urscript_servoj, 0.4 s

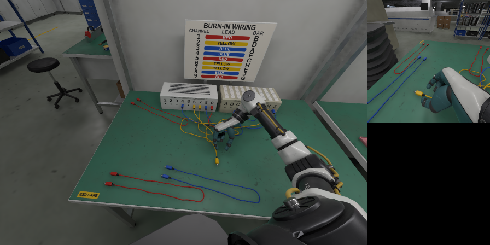R joints 16 52 89 103 -104 -35, 354 -358 884, -50 30 -81, 51 86 0, 14, tips 16 26 125, 15 67 125, 7 44 74, -10 41 66, -21 39 59. Torso joints 334. Base. Head -25 44. Camera 88 -41 1435, 62 -30 -73, -42 -91 2
servoj([0.2751, 0.9133, 1.5612, 1.8002, -1.8130, -0.6041])
rq_move(218)
set_thumb([0.016, 0.026, 0.125])
set_index([0.015, 0.067, 0.125])
set_middle([0.007, 0.044, 0.074])
set_ring([-0.010, 0.041, 0.066])
set_little([-0.021, 0.039, 0.059])
set_torso([0.334])
set_base([0.000, 0.000, 0.0000])
set_head([-0.4367, 0.7692])

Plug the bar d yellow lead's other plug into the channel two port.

servoj([0.2727, 0.9139, 1.5688, 1.8006, -1.8105, -0.5983])
rq_move(219)
set_thumb([0.015, 0.027, 0.124])
set_index([0.015, 0.066, 0.125])
set_ring([-0.010, 0.041, 0.065])
set_little([-0.021, 0.040, 0.058])
set_base([0.000, 0.000, -0.0002])
set_head([-0.4347, 0.7692])
